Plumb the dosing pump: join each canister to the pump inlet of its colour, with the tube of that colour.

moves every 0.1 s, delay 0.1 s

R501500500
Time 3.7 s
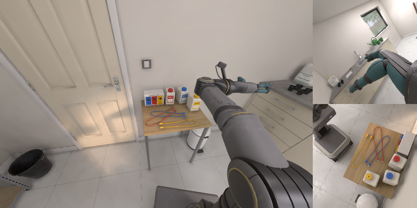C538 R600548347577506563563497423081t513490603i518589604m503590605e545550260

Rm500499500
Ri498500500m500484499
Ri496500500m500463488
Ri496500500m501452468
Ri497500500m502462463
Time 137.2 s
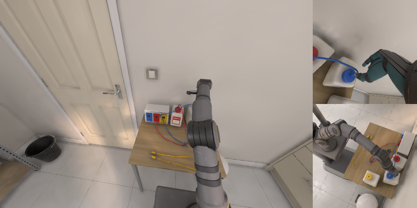C538 R572617398509600496538500592015t513520605i513558605m506537562e535574300

R447473504495506492500
R440479495495507490500
R438491483494507489500
R440504473494507489500
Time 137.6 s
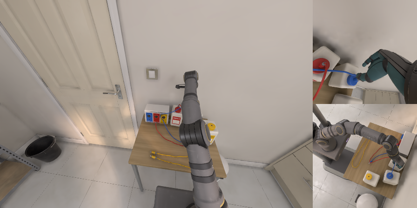C538 R557608400517598490544501590015t513520605i513558605m506537562e530580304

R449520464494507490500
R459532459494507491500e453491465
R471543456494506491500
R481550456495506492500
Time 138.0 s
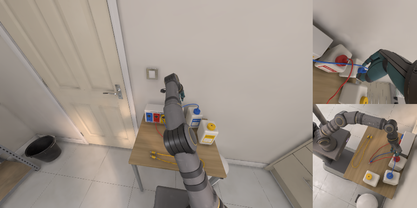C538 R540612390527595483551501586015t513520605i513558605m506537562e516577296

R490555459495505493500
R496558461496505494500
R502559465496504494500
R506559468497504495500
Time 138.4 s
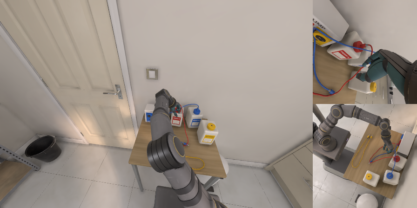C538 R535629376534591476556501583015t513520605i513558605m506537562e505577286

R510555472497503496500
R511550476497502497500
R511542481498502497500
R510535485
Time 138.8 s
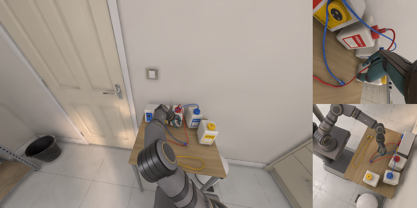C538 R537647366538588472559500581015t513520605i513558605m506537562e499580282

R509528488499501498500
R507521491499501499500
R505513495
hold
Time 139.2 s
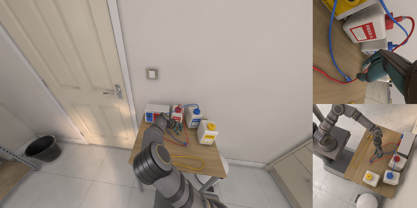C538 R540658362540587470560500580015t513520605i513558605m506537562e497583282

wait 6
R501499501
hold
hold
hold
R501507498500499500500t500501500i500499500
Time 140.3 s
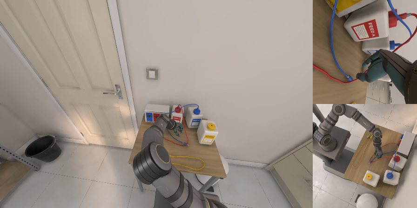C538 R540659361540587470560500580015t513520605i513558605m506537562e496584283

R501515496500497500500t501506499i501495499
R501524494500495500500t500501500i500499500
R501530494500493500500
R503533493500492500500
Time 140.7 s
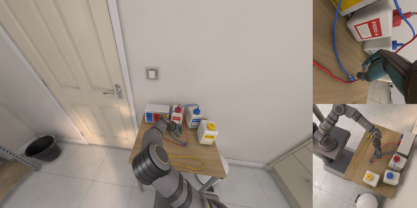C538 R540663361540587471558500581010t513523604i513556605m506537562e495585283

R507533491500492500500
R512528489
R518520487500497500500
R520511487
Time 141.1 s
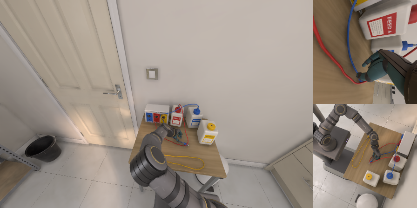C538 R542673358543587474551500586013t513522605i513557605m506537562e493588283

R520505488
R517501490
R515500492
hold
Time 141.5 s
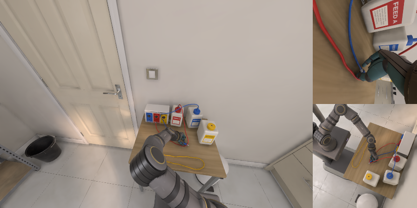C538 R548676354543587475551500586013t513522605i513557605m506537562e493588283

hold
hold
hold
hold
Rt500505500i500496500
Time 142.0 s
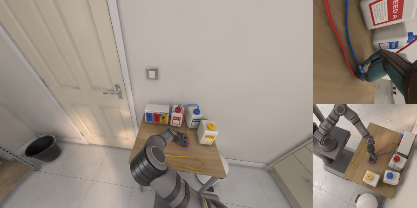C538 R550676353543587475551500586013t513522605i513557605m506537562e494587283

R501501499
R501502499t500505500i500496500
R501503499t500505500i500496500
R502502500t500505500i500496500
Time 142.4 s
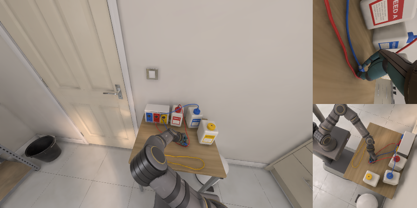C538 R550676353543587475551500586007t512526605i513554605m506537562e494587283

R502501500t501506500i501495500
Rt501502500
Rt502511497i502490497m500500499
Rt503520492i504481492m500500497
Rt504527488i505474488
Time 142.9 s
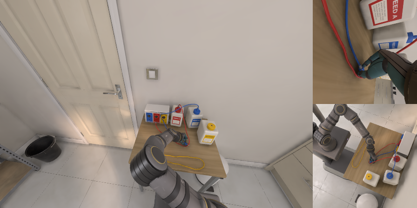C538 R550676353543587475551500586004t512528605i513552606m506537562e494587283

Rm500500497
Rm500500497
hold
Rm500500497
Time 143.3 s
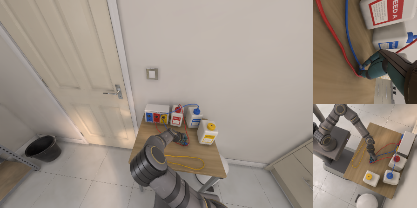C538 R550676353543587475551500586001t512530604i513551605m506537558e494587283

hold
hold
R494501505m500500498
R485500510
R473498518
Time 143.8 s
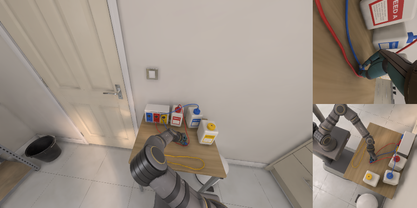C538 R549676353543586475551500586001t512530604i513551605m506537555e494587283

R464494523500499500500m500501498
R459480523500497500500t503518493i503481493e496501495
R458465519500493500500t502512496i502487496e499491488
R462449514500489500500
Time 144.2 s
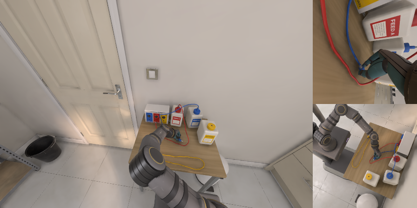C538 R538673360544586475549500587002t512530604i513552606m506538553e493589283

R466440510500486501500
R466438507500483501500
R463439506500480500500t502513495i502485495
R460444505499478500500t503516494i503483494
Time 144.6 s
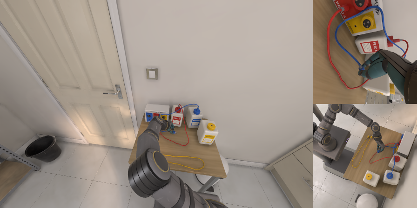C538 R526654364547587483535500594003t512530605i513552606m506538553e495581276

R460449504499476500500t502514495i502485495
R462456503500475500500t502513496i502487496
R464463502500475500500
R465472502500474500500
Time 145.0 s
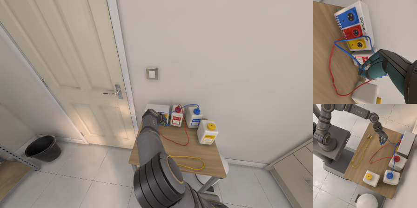C538 R513638365550587495509500600003t512530605i513552606m506538553e501571269

R467480503500474500500
R469489503500474500500
R470497503500475500500
R472503504500475500500
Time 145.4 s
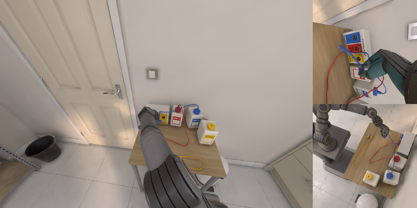C538 R502632366550586510480500598003t512529605i513552606m506538553e507566265

R473508505500475501500
R474510506500474501500
R475512507500474501500
R477514508500474500500
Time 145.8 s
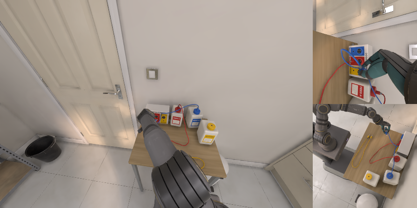C538 R493634368545586523454501589003t512530605i513552606m506538553e510564266

R479517509500474500500t503515495i503485495
R481519510500474501500t503518494i503482493
R484520511500474501500t503520493i504480492
R488521512500475501500t503522491i504478490
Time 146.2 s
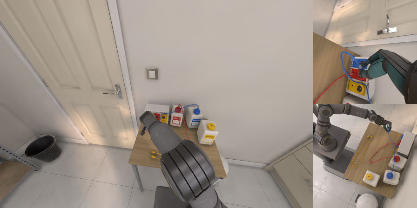C538 R485640371537586535430501571003t512530605i513551606m506538553e515563272

R492524513500475501500t503524489i502476488
R496528517499474501500t507523489i496476487
R498533521499474501500t511524489i502476488
R501536526499475501500i503477489
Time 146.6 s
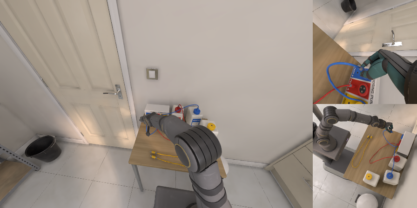C538 R482649376526587543413502549000t506531604i515550605m506538553e524565284

R502539528500476502500
R504537528500479502500t512525489
R505534526500483502500
R505527521500488502500
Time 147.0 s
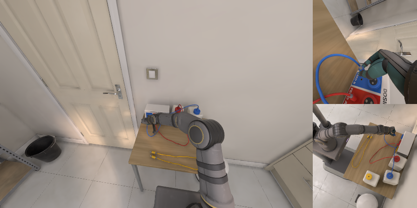C538 R482661385514587547403501525002t511529605i513550605m506538553e539576302

R504521515500491501500
R503513509
Rt500520492i503484494
Rt498514496i501490497
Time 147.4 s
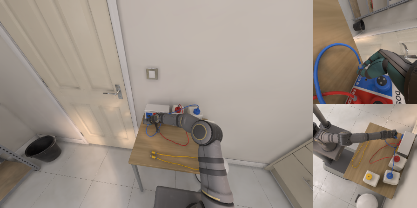C538 R482667390508587548401500516002t517529605i513550605m506538553e546587310

Ri502490497
Ri502489496
Ri502488496
hold
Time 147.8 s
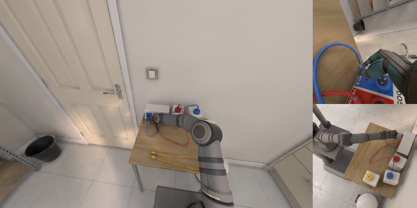C538 R482668390508587549401500515003t515530605i513552606m506538553e546588311

hold
Rt499512495
hold
R500500499
